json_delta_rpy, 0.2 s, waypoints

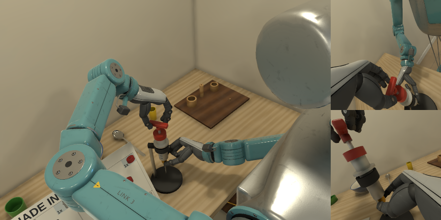R 478 -21 106, 42 80 -42, 89 -46 0, 5, tips 16 33 124, 16 60 125, 6 45 62. L 486 -15 277, -1 0 -100, 28 96 0, 30, tips 15 -24 125, 24 -69 125, 6 -70 126. Base. Camera -16 375 857, 58 -49 -65, -71 -70 -10

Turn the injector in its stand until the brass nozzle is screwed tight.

{"right": {"position": {"x": -0.3, "y": -0.3, "z": 0.8}, "rotation": {"roll": 0.1, "pitch": 0.0, "yaw": 0.1}, "grip": 0.00, "thumb": {"thumb_x": 2.0, "thumb_y": 13.9, "thumb_z": -4.3}, "index": {"index_x": 2.0, "index_y": -13.1, "index_z": -4.6}, "middle": {"middle_x": -0.1, "middle_y": -0.5, "middle_z": 0.6}}, "left": {"position": {"x": -1.1, "y": -2.1, "z": 0.6}, "rotation": {"roll": 0.0, "pitch": -0.6, "yaw": -23.7}, "grip": 0.31, "thumb": {"thumb_x": 0.2, "thumb_y": -0.2, "thumb_z": -0.8}, "index": {"index_x": 0.0, "index_y": 0.8, "index_z": 0.0}, "middle": {"middle_x": 0.5, "middle_y": -0.5, "middle_z": -0.4}}, "base": {"forward": 0.0, "left": 0.1, "turn_left": 0.0}}
